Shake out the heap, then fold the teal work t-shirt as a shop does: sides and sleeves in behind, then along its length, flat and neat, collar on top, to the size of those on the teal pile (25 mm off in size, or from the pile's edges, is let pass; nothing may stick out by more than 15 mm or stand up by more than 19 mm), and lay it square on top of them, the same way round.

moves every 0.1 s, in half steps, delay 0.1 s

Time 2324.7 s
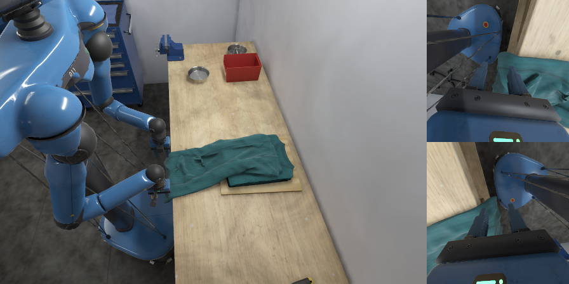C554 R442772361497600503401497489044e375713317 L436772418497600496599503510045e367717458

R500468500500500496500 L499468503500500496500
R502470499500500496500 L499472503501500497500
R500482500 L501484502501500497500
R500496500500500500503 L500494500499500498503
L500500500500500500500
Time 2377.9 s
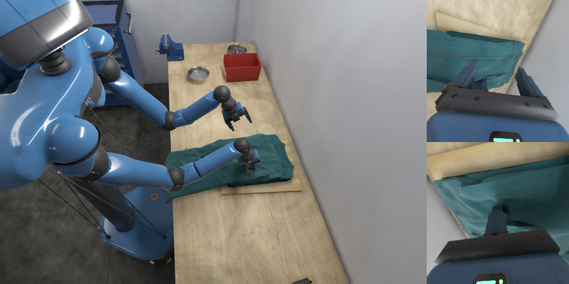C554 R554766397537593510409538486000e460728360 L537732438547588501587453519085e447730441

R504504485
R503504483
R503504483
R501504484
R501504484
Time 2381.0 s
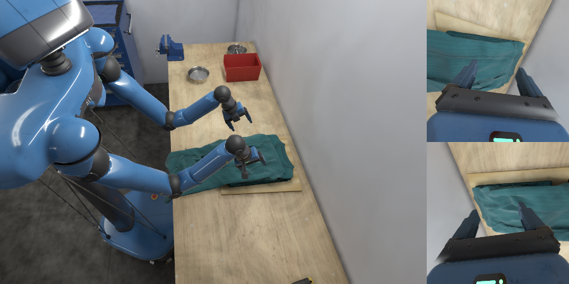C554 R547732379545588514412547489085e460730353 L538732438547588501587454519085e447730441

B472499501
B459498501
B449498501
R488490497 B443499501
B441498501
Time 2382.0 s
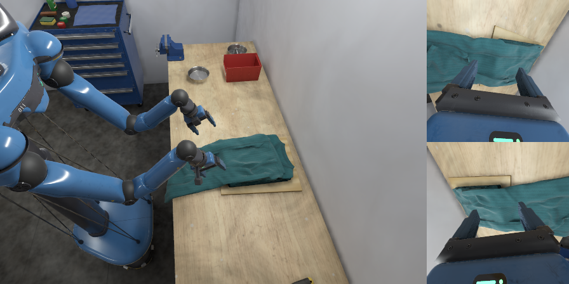C554 R501732372545588514413547488085e415730346 L491732430547588502586453519085e401730433

hold
hold
hold
hold
hold
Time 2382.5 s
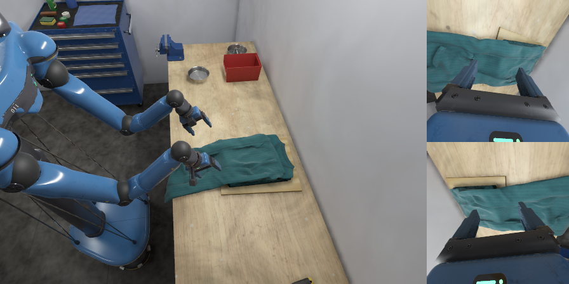C554 R499733372545588514412546488085e411730345 L489733430547588502587454519085e398730432

hold
hold
hold
hold
hold
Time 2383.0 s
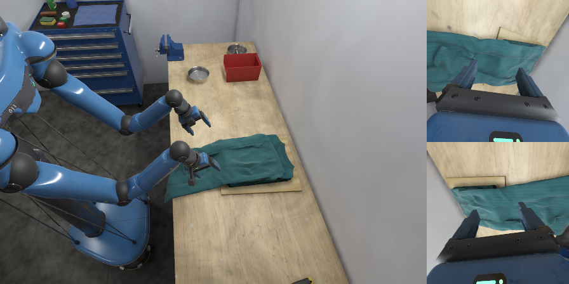C554 R498732372545588514412547488085e411730345 L487732430547588502586453519085e397730432

R480496490506500499497 L479498503495500498500
R456494479513502500495 L456494506488502497495
R436492469521504501500 L436492509479502494500
R423492462525504501496 L424494513476502492492
R423494462528502502500 L425496514474502493500
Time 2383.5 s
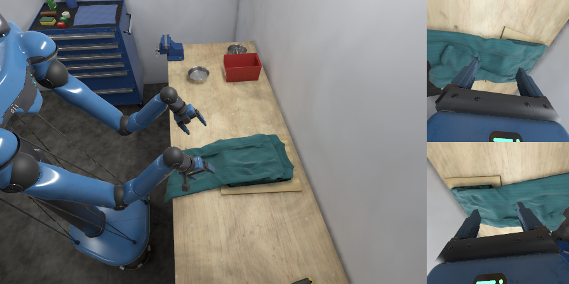C554 R488731367546586523412548496076e403736338 L478731431550586491585453524085e388736437

R430496465528502502500 L430496512474504493492
R441498471523496498500 L440498509478510491500
R448500476518486491497 L449500509485518487500
R452500479514478487500 L452500510492524484500
R454500478510474484500 L451500508496526482500
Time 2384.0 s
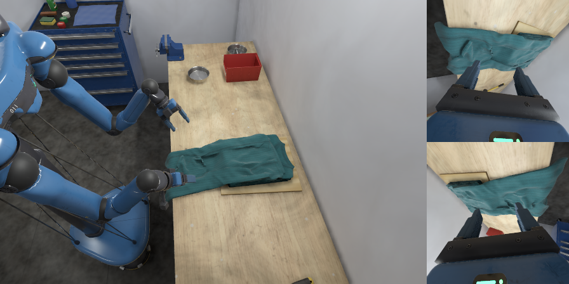C554 R472731359546578542414550502073e390743331 L462731434556578472583450526075e374742441

R454502478506474481500 L453502508497526479500
R455504480506474481500 L454504507498528479497
R457506481506472481500 L456506506498528479500
R459508480506472481497 L459508507498528481500
R463510483508472480500 L461512506498528481500
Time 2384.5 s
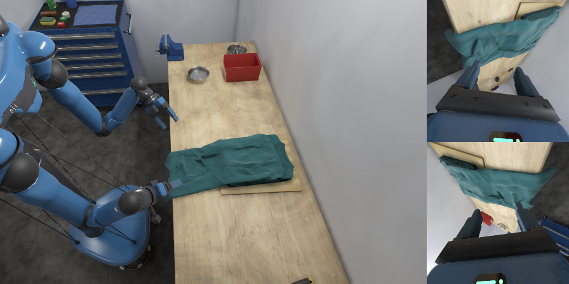C554 R459731353546566559425565486073e374747327 L449731436560566455576435506075e358746441

R463512484508474480500 L462512505498528481497
R466512485506474481500 L464512504497526479500
R470514488506474481500 L467514505498526479500
R473518491509472482500 L470516503498528479500
R476518492509472482496 L475518503498528481500
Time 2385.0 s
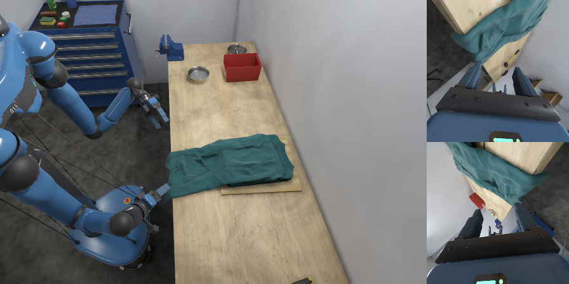C554 R450735349540553574444579474070e364748327 L438735438558553438561421490069e348748438

R481520494506474481500 L479520503498528481500
R485522496505474482500 L483522502499526480497
R490518498505478487500 L488518499499522485500
R496512500504484489500 L493512499499516489500
R498506501 L497506499499508494500
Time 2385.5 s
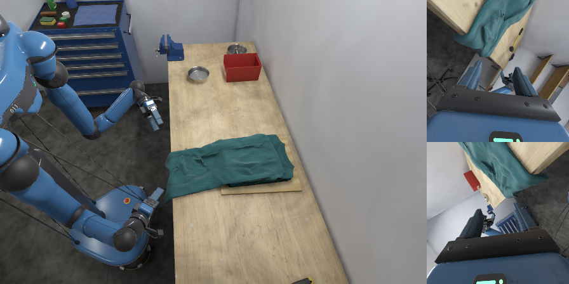C554 R445740347528542586465588468066e362748327 L433740438549542424542412478068e347748438

hold
R498500501500500500500
hold
hold
hold
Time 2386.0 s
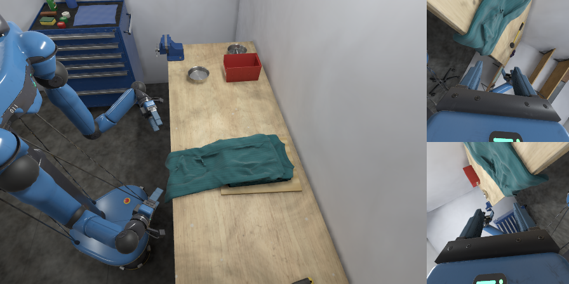C554 R444741347526541587469589468066e362748327 L433741438548541422538411477066e347748438

R500502500 L500502500
R499512498e500514500 L500512500e500514500
R499528498e500530500 L498528501e500530500
R500540500e500540500 L500540500e500540500
R501548502e498542501 L500548500e497542499
R500552500e496542502 L500552500e496542497
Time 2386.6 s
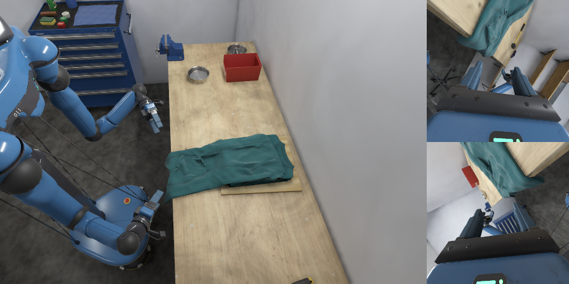C554 R444748347526541587469589468066e362756327 L433748438548541422538411477066e346756438

R500544500e498540501 L500546500e499540498
R500538500e500540500 L500538500e500540500
R500538500e502540499 L500536500e501540502
R500540500e500540500 L500540500e500540500
R500538500e500540500 L500538500e500540500
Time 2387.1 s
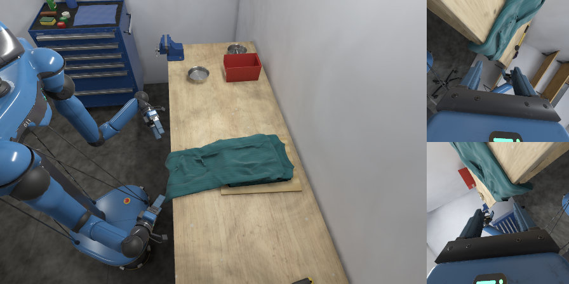C554 R444759347526541587469589468066e362765328 L433759438548541422538411477066e346765438

R500538500e500540500 L500540500e500540500
R500538500e502540499 L500538500e500540500
R500536500e502540499 L500536500e501540502
R500528500e504540498 L500528500e504540503
R500514500e504528498 L500514500e504528503
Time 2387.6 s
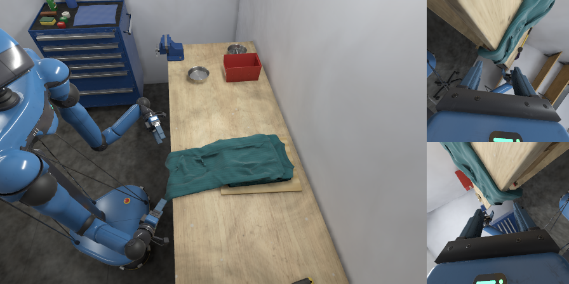C554 R444770347526541587469589468066e362776328 L433770438548541422538411477066e346776438

hold
L498500501
hold
hold
hold
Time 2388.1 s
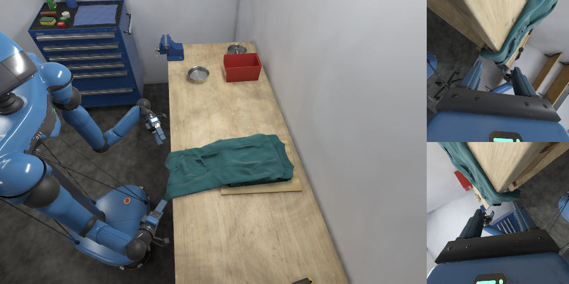C554 R444772347526541587469589468066e363779327 L433772438548541422538411477066e347779438

L502500499 B499500500
R503502501 L504500498 B498500500
R504500500 L504500500 B497500500
R509498500 L507500501 B496500500
R512500501 L510500502 B494500500
R514500502 L512500503 B493500499
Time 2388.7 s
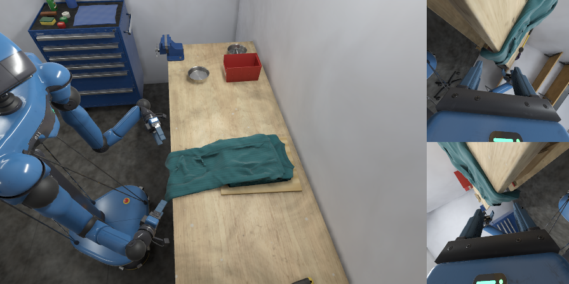C554 R445772347526541587469589468066e362779327 L433772438548541422538411477066e346779439

R515498504 L515498504 B492501499
R517500503 L519498502 B491501500
R520500504 L520500504 B489500500
R523498502 L521500506 B488500499
R525500501 L523500502 B487500499
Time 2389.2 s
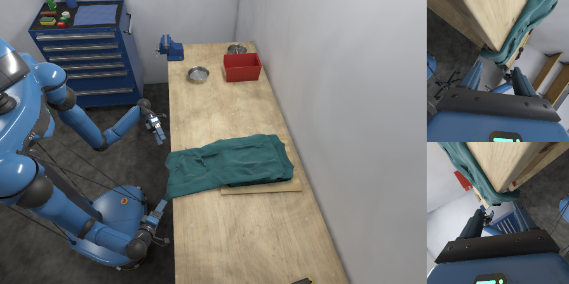C554 R445772348526541587469589468066e361779325 L433772438548541422538411477066e345779440

R524500504 L526500503 B486500499
R527500505 L527500505 B486501499
R529500504 L527498505 B485501499
R531500505 L529498506 B484500500
R531498505 L529500506 B484500500
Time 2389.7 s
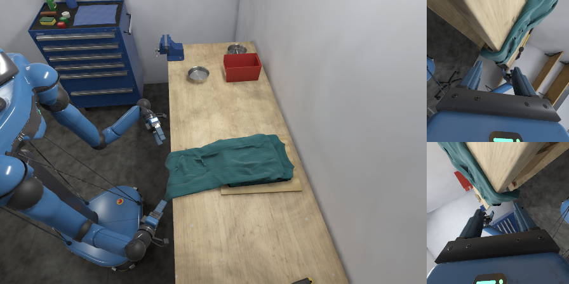C554 R444772347527541587468589468066e359778322 L433772438547541422538411477066e343778443

R530498503 L529500504500498500500 B484501499
R531500505500500500500 L531500505 B484501499
R532500507 L531500505 B484500499
R531500505 L531500505 B483500499
R530500503 L531498505 B483501499
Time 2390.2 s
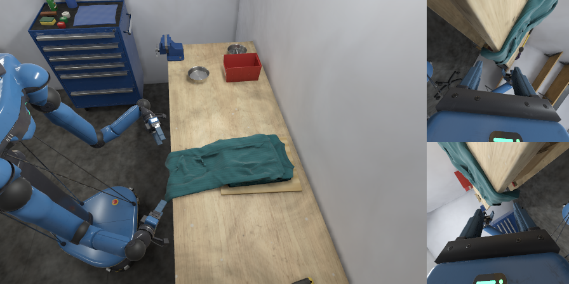C554 R444772347527541587468589468066e357776318 L432772438547540422539411477066e340776445

R529498504 L529498504 B484501499
R529498506 L527500505 B485500499
R529500506500498500500 L528500507 B485500500
R529500504 L527500505 B486501500
R526500503 L524500504 B487501499
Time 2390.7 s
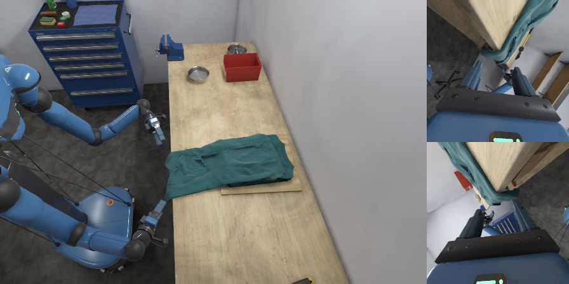C554 R444772347526541588469589468066e356774317 L432772438547540422538411477066e338774446

R524498504 L522498505 B488500499
R521500503 L521500503 B489500500
R519500502 L519500502 B490500500
R517500503 L517500503 B491501499
R514500502 L515498504 B492500499
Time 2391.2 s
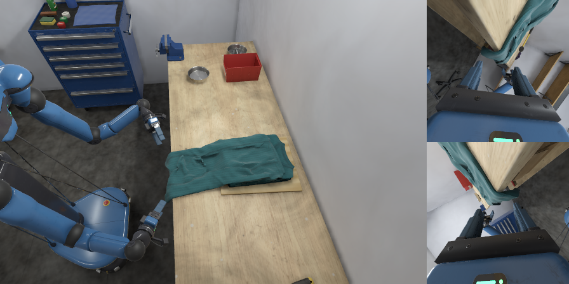C554 R444772347526541588469589468066e355772315 L432772438547540422538411477066e337772448

R512500503 L512498503 B493500500
R510500502 L509500500 B494500500
R507500501 L506500499 B496501500
R504498500 L504500500500498500500
B499500500
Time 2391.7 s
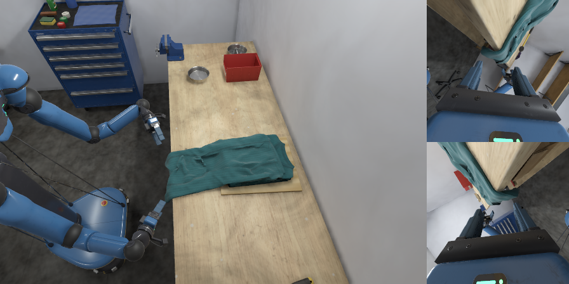C554 R443772347526541588469589468066e353771315 L431772438547540422538411477066e336771448

hold
hold
hold
R500500500
hold
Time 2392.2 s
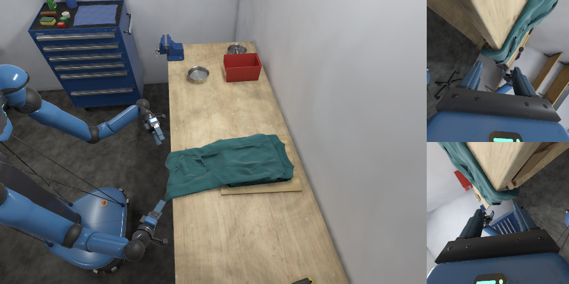C554 R443772347526541588469589468066e353771314 L431772438548540422539411477066e336771448

hold
hold
R498500501499506498500 L497500499502496499500
R496500502496512497500 L496500497504490498500
R491502504495516498500 L496500495505484497500
R491502504494522496500 L493502495508478498500
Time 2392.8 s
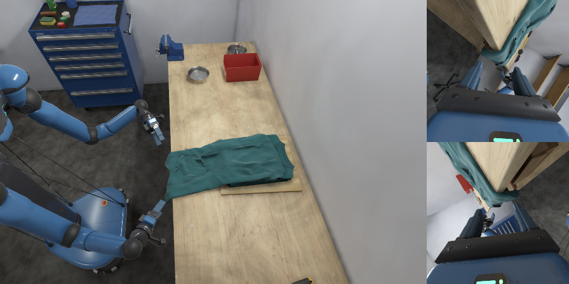C554 R443772347533542584467589468066e349773316 L431772437554542427539411478066e332773446

R491502504494524496500 L492504493508476498500
R491502504494526496500 L494504492507478496500
R491504504493526495500 L495504494507478496500
R492506506493524495500 L495506494507478496500
R494506505494524496500 L495506494507478496500
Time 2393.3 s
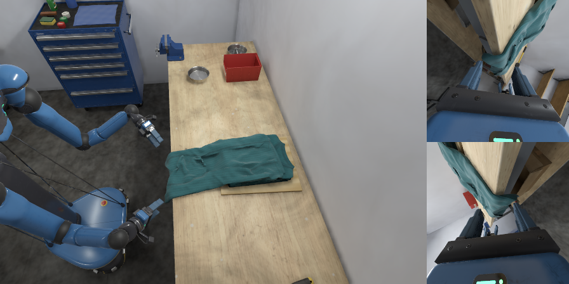C554 R440773349552545572464589470066e338777319 L429773436568545442542411480066e323776440

R492506506494524496500 L494506492508476498500
R491508504493524495500 L494506492508476498500
R491508504493526495500 L494506492507478496500
R492508506494526496500 L496506493507478496500
R492508506496524495500 L496508493507478496500
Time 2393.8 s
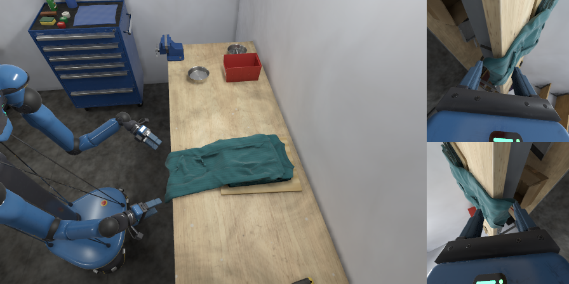C554 R438775350569547555461588474066e325779323 L428775434579547461544412482066e312779434

R491508509498522492500 L496508491504478494500
R491508509501522488500 L495510489501478488500
R491512509503524488500 L495512489500478487500
R490516512505522487497 L494514487497478486500
R488518512505522487500 L496516487497478486500
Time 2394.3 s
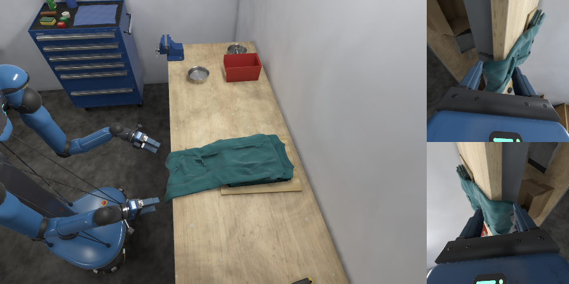C554 R436778352584540538464592482066e312779323 L427778431589540480539408489066e301779430

R490522512505522487500 L496520487498478487497
R490524512505522487500 L496522487500478487500
R490524512503522488500 L496522487499478485500
R492524511503522488500 L497522488497478486500
R494524510505520487500 L495520489498480487500
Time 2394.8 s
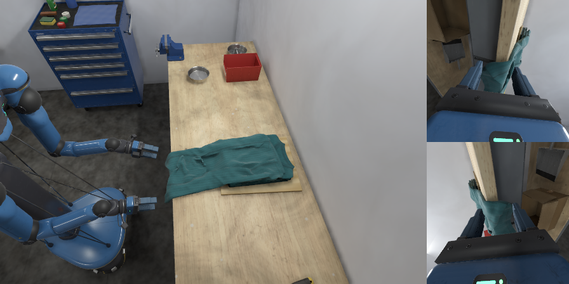C554 R433785356594528520473596492063e303778319 L426784427596528499528404498062e291779431

R495522509505520487500 L497520490498480487500
R496522506503520488497 L499522494498480487500
R498520505504516485497 L500518496499484485500
R500518504502510481497 L502516495502488481500
R503518505500508478500 L502516495505492478497
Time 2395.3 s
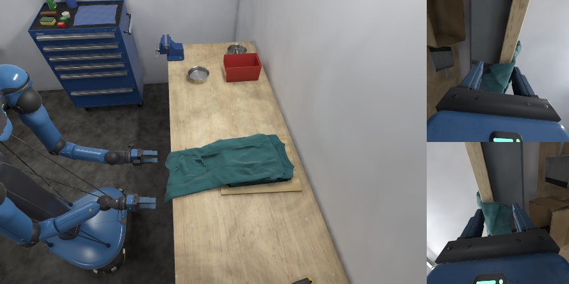C554 R432791358599515505485599499063e304778317 L425789425598515515515401502063e290778433

R503520505500506478500 L504518494505496478500
R501520506500504478500 L505520496505496478500
R504522507501504475500 L505520496504494476500
R505522506501504475497 L504518494504496476500
R505520506501504475500 L506516495505496473500
